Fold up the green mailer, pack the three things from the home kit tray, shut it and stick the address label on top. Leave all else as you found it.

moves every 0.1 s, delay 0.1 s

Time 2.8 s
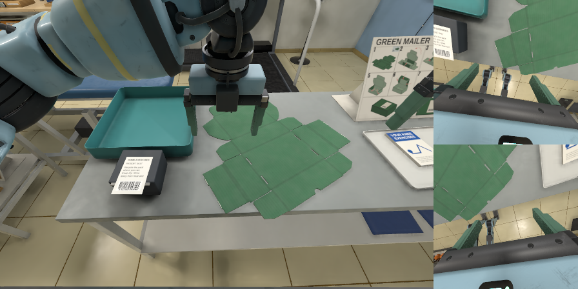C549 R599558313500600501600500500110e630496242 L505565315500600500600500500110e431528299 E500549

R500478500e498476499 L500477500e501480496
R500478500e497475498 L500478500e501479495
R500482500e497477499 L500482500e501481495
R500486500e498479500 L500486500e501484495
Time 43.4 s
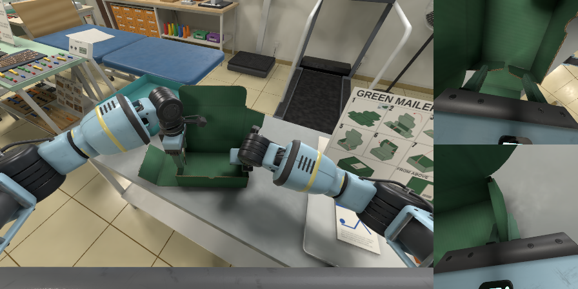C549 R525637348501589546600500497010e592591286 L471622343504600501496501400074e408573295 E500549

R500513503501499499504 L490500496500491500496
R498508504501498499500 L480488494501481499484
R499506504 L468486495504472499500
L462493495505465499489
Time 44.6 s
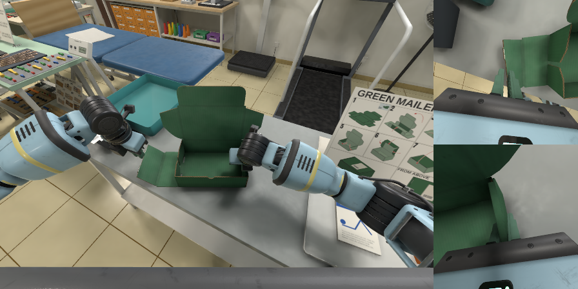C549 R524637348501589546600500499010e592590285 L432620344502597524598503479009e380576272 E500549

L487528514504478496500
L504542509
L522540504500500500500
L532527502500501500503
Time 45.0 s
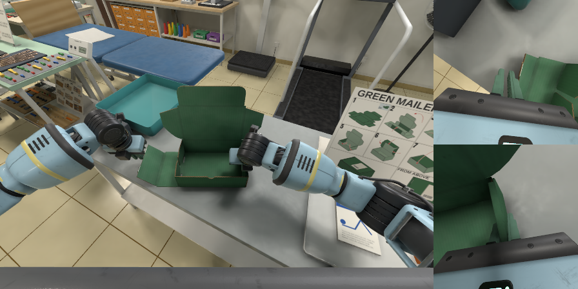C549 R524637348501589546600500499010e592590285 L430632348500596527600500499009e382580271 E500549

L535516500500500500503e519510511
L531507500500500500496
L521497500
L511489500
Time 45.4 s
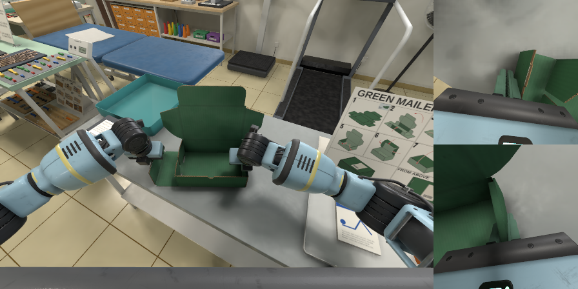C549 R524637348501589546600500499010e591590285 L444637348500596528600500499004e390585275 E500549

L508483500
L510480500
L515478500
L519477500500501499518
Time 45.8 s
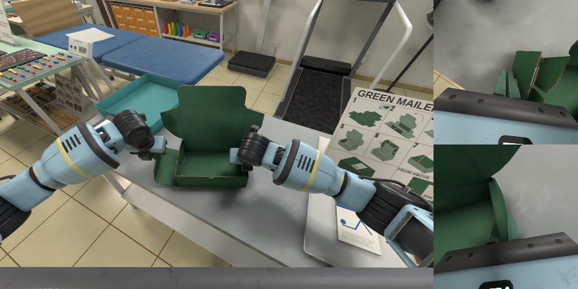C549 R525637348501589546600500499010e592590285 L447630348499596528600501499003e392584278 E500549

L521480499
L521484499500500499530
L523492499
L522496499499501500519
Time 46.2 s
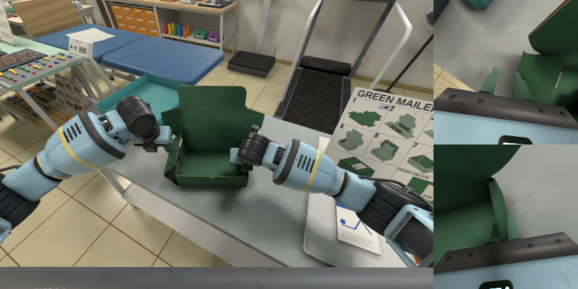C549 R525637348501589546600500498010e592590285 L455619348500596529600500500035e397581284 E500549

L514492499500501500500
L508488499501501500511
L514491500503500500500e506496505
L523502501504500500496e512501506
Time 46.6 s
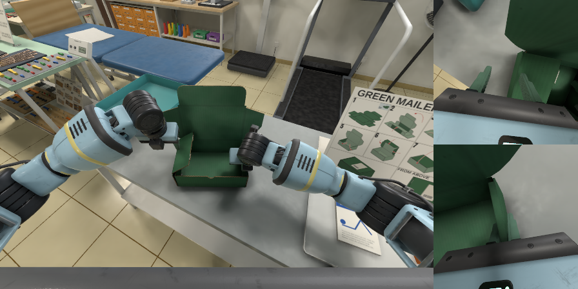C549 R525637348501589546600500499010e592590285 L460615347500595530600500499060e399581285 E500549

L525517501505500500500
L521527500506500499481
L513531500507501499500
L507531501507501500475
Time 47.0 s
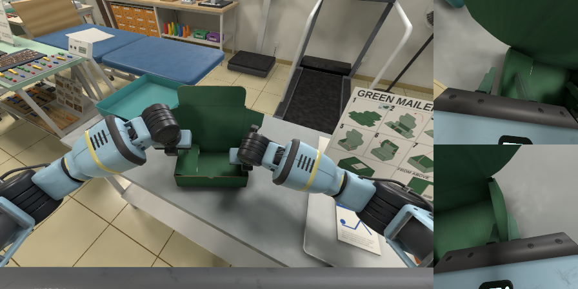C549 R524637348501589546600500499010e591590285 L469622347501592538600500499037e404584286 E500549

L501528502507500501500
L497524501506500500483
L497525501
L498526501499500500500
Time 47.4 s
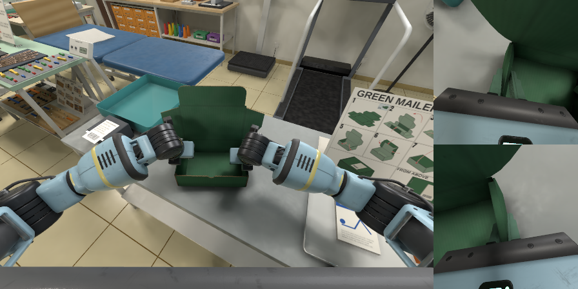C549 R525637349501589546600500499010e592590286 L469629349501588548600500499011e403589283 E500549

L500528501
L501526501
L501526500
L501526500
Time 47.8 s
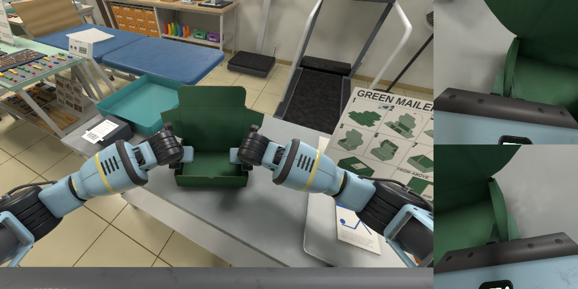C549 R525637348501589546600500499010e592590286 L468635349500588548600500499010e403591281 E500549

L501523500e502504498
L501524500
hold
hold
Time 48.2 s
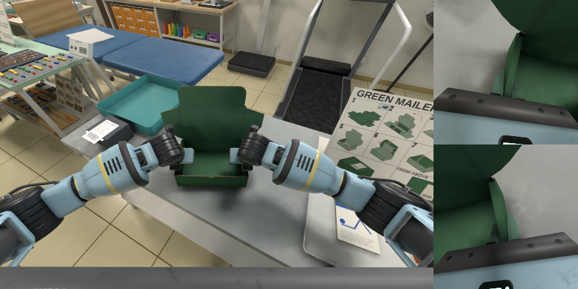C549 R525637349501589546600500499010e591590286 L468637349500588547600500499010e403591281 E500549

R500502502501501500517 L501510502500501500516
R500496502501501500523 L501498502500501500522
R499478499498501500500 L500478500498500499500
R500458493493501500515e501480512 L499458494494499500509
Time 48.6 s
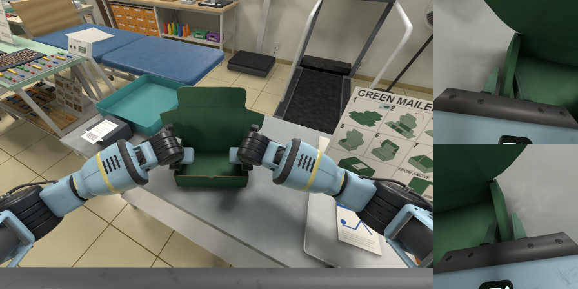C549 R524635347501589545600500498032e592590285 L469635347501590544600500498032e403590280 E500549

R500445483486500501500e499473516 L498446484487499501500
R505448475481501501512e499475514 L497447478482503501500
R524468471484503501500e517486500 L490461486487518501500
R544489468490506501511e542489486 L482477497496533500500
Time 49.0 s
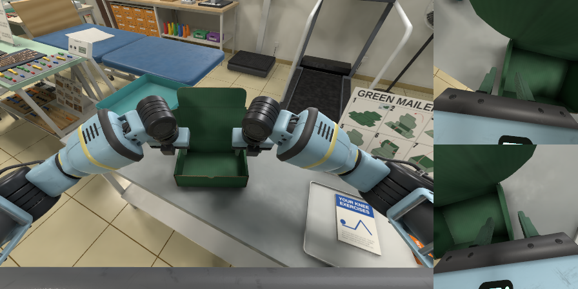C549 R528613338500597525600501496052e594580290 L467613341504597526599500487040e402580287 E500549

R555501465493507501500e554491475 L477485501500540499500
R557501464494507501512e553493468 L477485501501542498503
R557502464494508501500e550494462 L477485502502542498500
R557503465494508500511e548491458 L477486502502542498504
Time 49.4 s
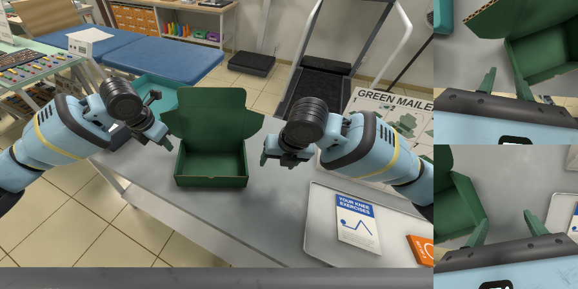C549 R549613325501598517599501487075e611577281 L458606342519596521579498439043e392575283 E500549

R556502465494507500500 L477486502502542498500
R556502465494507501511 L477487501502542498500
R556502465495507501500 L476487500502542499500
R556502466495507501512 L477487500502540499500
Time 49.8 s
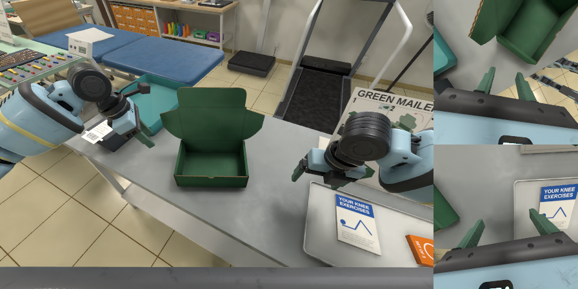C549 R573613311501600510597501476097e631572262 L448600342532594508528499404045e385569280 E500549

R554503466494508501500 L486492500501525499500
R552506467494507501500 L495498500
R547520472496506501500
R539532479497505500500
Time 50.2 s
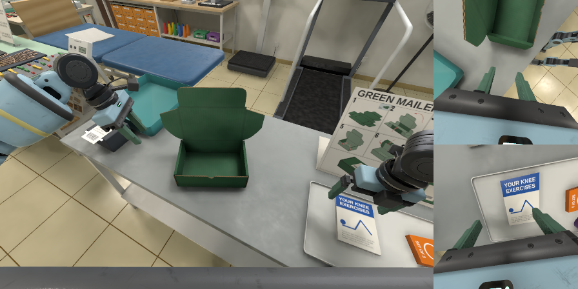C549 R598618296500600502594501465109e646553235 L443597342535594499498500400045e384567280 E500549

R523524488 L500501500500500500500
R508509496
hold
hold
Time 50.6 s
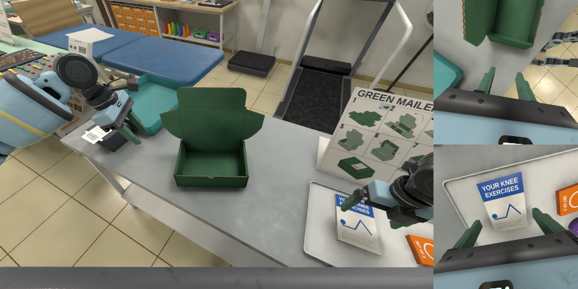C549 R604624292500600500593500463109e647549231 L443597342535594499498500400045e384567280 E500549

hold
hold
L500500500
L501499498
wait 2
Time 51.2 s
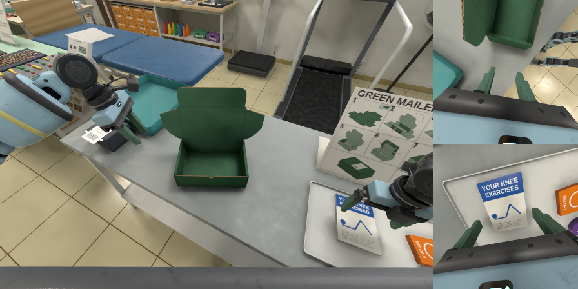C549 R604624292500600500593500463109e647550231 L444597342535594499498500400045e384567280 E500549

R500500500
hold
R500502500
R501516502
R502529504
R501531503
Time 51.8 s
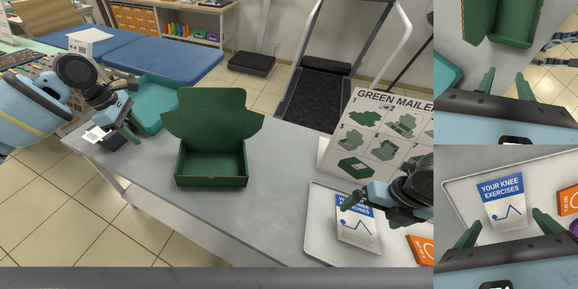C549 R604626293500600500593500463109e647551232 L444597342535594499498500400045e384567280 E500549

R501524501
R500517500
R500511500
R500505500
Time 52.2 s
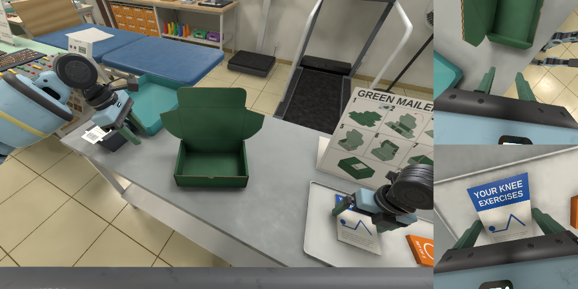C549 R604637293500600500593500463109e646556234 L444597342535594499498500400045e384567280 E500549

R500502500500501500485
R500501500
R500501500500500500500
hold
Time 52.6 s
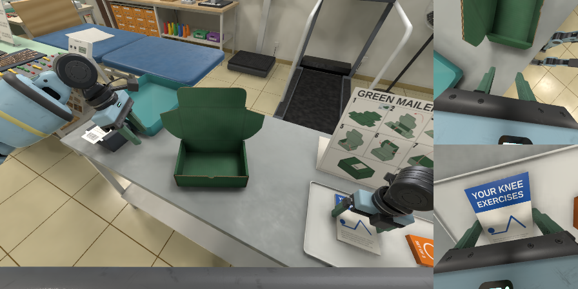C549 R604638293500600500593500462105e646557234 L444597342535594499498500400045e384567280 E500549

R500499500
R500489500
R498475501500501500500
R490457506500504500500
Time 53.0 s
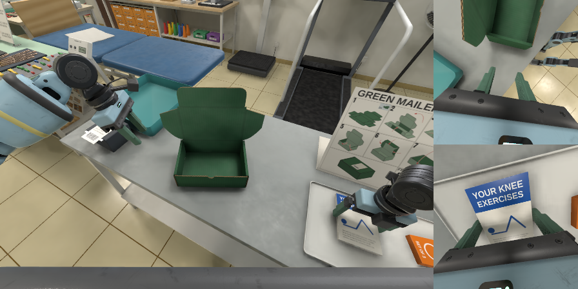C549 R604633294500600500592500462105e646554233 L444597342534594499498500400045e384567280 E500549

R479446512500507500500
R467452519500514500500e493515527
R457466525499521500500e485528544
R448479530499526500500
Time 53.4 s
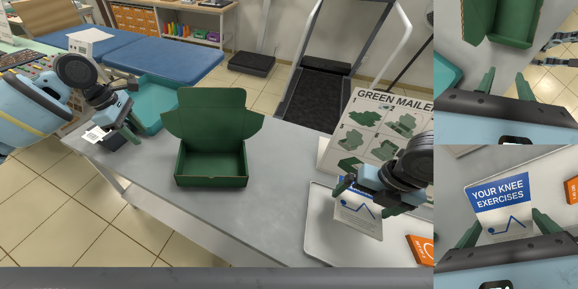C549 R591614301500600500583500444105e643560244 L444597342534594499498500400045e384567280 E500549

R442488534500529500500
R440493535500531500500e458529562
R439493535500531501500e458508560
R439493534501531501500e459491556
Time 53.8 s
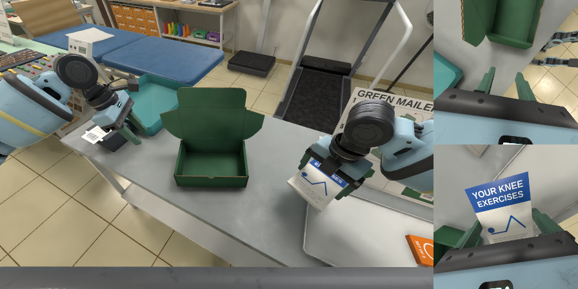C549 R569610314500600499555499417105e630571264 L444597342534594499498500400045e384567280 E500549

R439494532501530500500e455491551
R437496528501523500500e448499544
R435500524500514500500e444504537
R434502521501510501500e442503532
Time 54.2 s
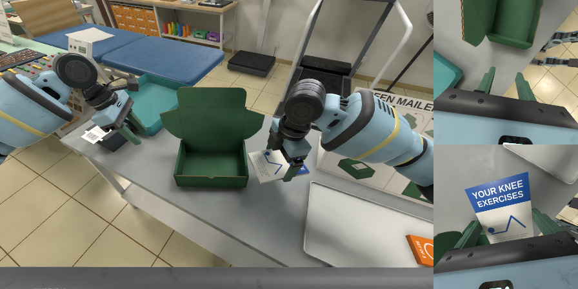C549 R542608327501600499520499402105e610569286 L444597342534594499498500400045e384567280 E500549

R433503520501510501500e440502526
R433503520501510501500e437500521
R434504520500509501500e436497516
R440513520500508501500e439498510
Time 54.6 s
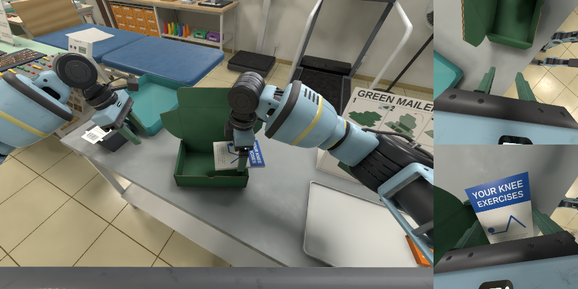C549 R513609335501600500505500400105e583569298 L444597342534594499498500400045e384567280 E500549

R449519520501506500500e445499504
R470515513501503501500e467500501
R490507505501501501500
hold
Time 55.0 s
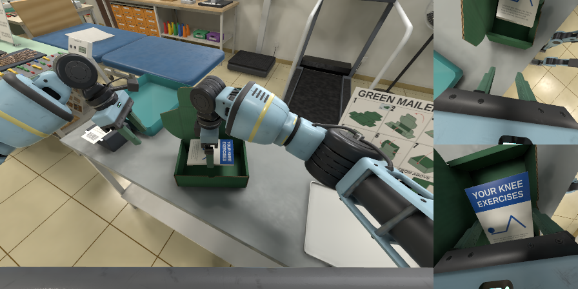C549 R496614341501600500498500400105e561568301 L444597342535594499498500400045e384567280 E500549

hold
hold
hold
R500521500
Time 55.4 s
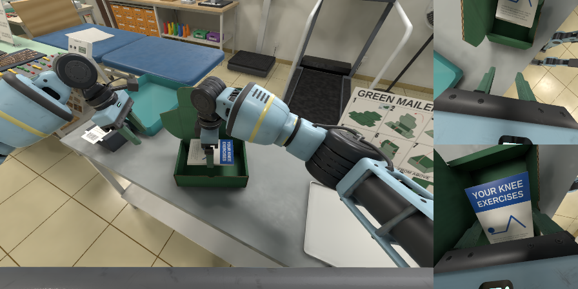C549 R496615342500600500498500400105e561568301 L444597342535594499498500400045e384567280 E500549

R501542500
R501548500
R500540501
R499529500
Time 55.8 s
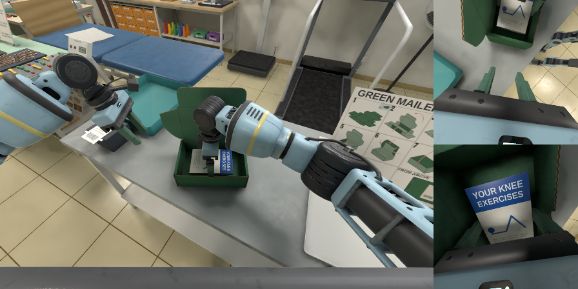C549 R496631342500600500498500400105e560575298 L444597342534594499498500400045e384567280 E500549

R500519499
R500509500
R500505500500500500510
R500502500
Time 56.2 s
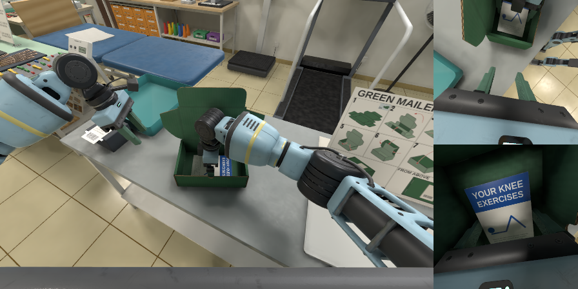C549 R495638342500600500498500400109e558579297 L444597342534594499498500400045e384567280 E500549

hold
hold
R500498500
R500486500e504492504
R500470500e506485507
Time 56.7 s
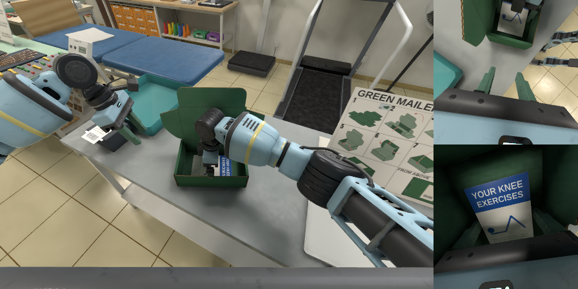C549 R496636341500600500498500400110e559578297 L444597342535594499498500400045e384567280 E500549

R502453497e509481508
R506445492500500500496e514480508
R521455487500501500500e528486505
R539470484499501500495 L500500500
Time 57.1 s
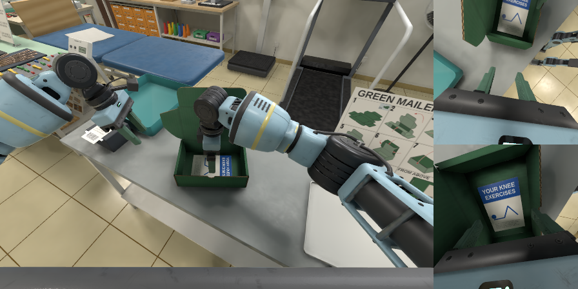C549 R498617339500600501498501400106e563572300 L444597342535594499498500400045e384567280 E500549

R554483482499502500500
R561491480499502500495
R564494478e562503481
R565495478499501499494e561499477
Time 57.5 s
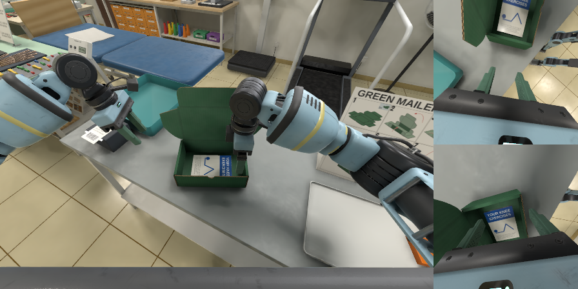C549 R521610332500600500496500400096e584572297 L444597342535594499498500400045e384567280 E500549

R564495478499502499500e559497472
R564496476499502500500
R562497473499502500500
R561499470499503500500
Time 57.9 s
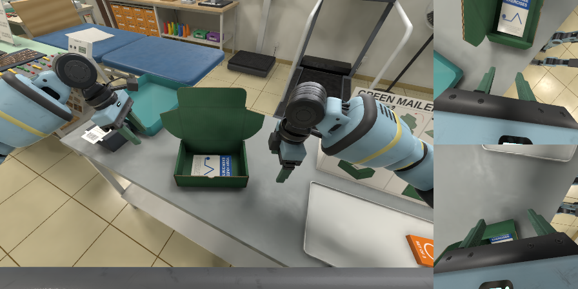C549 R551608320500600500493500400090e616570281 L444597342535594499498500400045e384567280 E500549

R560500468500503500500
R559501465500503499500
R558502465499503499500
R557502465499503500500
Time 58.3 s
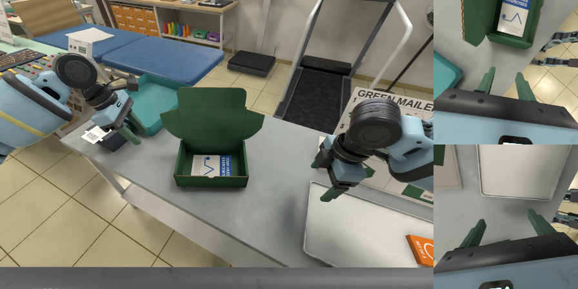C549 R574608308500600501489501401090e632566264 L444597342535594499498500400045e384567280 E500549

R558501465499503500500
R558501465500503500500
R558502467500503500500
R559503468500503500500
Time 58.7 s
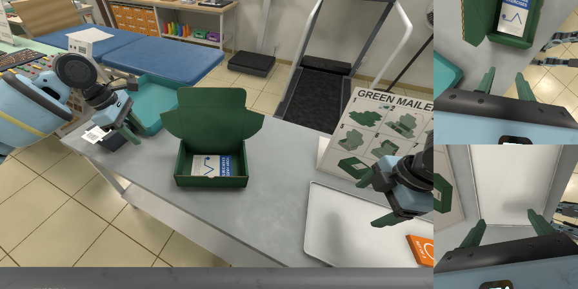C549 R602609291500600500484500401090e647545229 L444597342535594499498500400045e384567280 E500549

R560504471499503500500e499456446
R561505472500503500500
R561507474500503500500
R560511474500503499500
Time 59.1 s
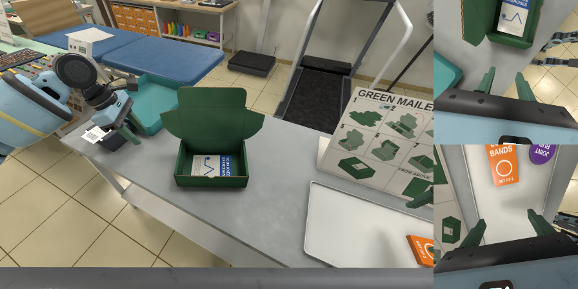C549 R628611279499600500480500402090e645528209 L444597342535594499498500400045e384566280 E500549

R553524477500503499500
R543534481500503499500
R525525489
R508509497
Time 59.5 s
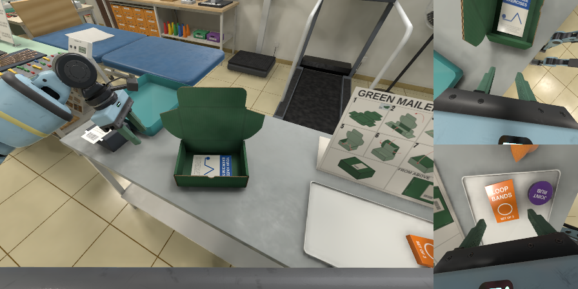C549 R646622271500600500476500403090e644525206 L443597342534594499498500400045e383566280 E500549

hold
hold
hold
hold
R503515501
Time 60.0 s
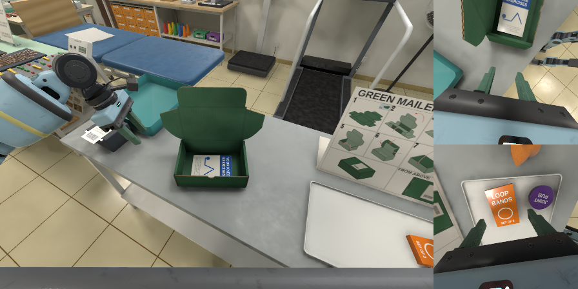C549 R646622271501600500476500403090e644525206 L444597342535594499498500400045e384566280 E500549

R505529502
R504532502
R502525501
R500517500500500500500
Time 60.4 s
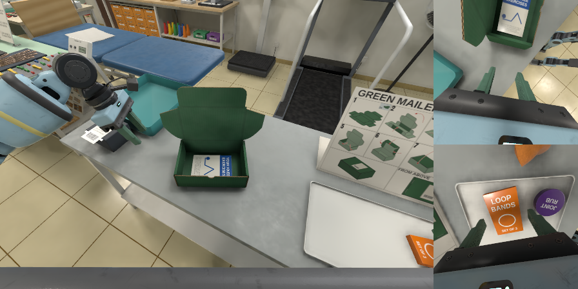C549 R648632272500600500476500403090e646529211 L444597342534594499498500400045e384566280 E500549

R499510500500500500469
R500505500
hold
hold
